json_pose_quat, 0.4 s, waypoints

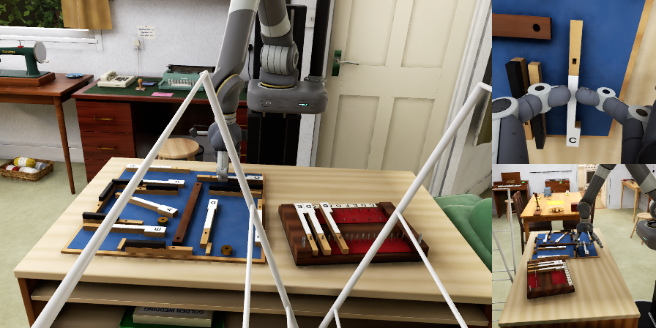R 477 -161 32, 0 -1 -100, -100 1 0, 5, tips 0 -16 158, 30 111 168, 0 12 160, -30 112 167. Base. Camera 1553 -67 570, -91 -3 -42, -4 100 3
{"arm": {"position": [0.477, -0.161, 0.032], "rotation": [0.003, 0.704, -0.710, 0.002], "gripper": 0.005, "thumb": [0.000, -0.016, 0.158], "index": [0.030, 0.111, 0.168], "middle": [0.000, 0.012, 0.160], "ring": [-0.030, 0.112, 0.167]}, "base": [0.000, 0.000, 0.000]}

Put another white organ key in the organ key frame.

{"arm": {"position": [0.477, -0.161, 0.060], "gripper": 0.000, "thumb": [0.000, -0.010, 0.155], "index": [0.030, 0.100, 0.174], "middle": [0.000, 0.004, 0.155], "ring": [-0.030, 0.100, 0.175]}}
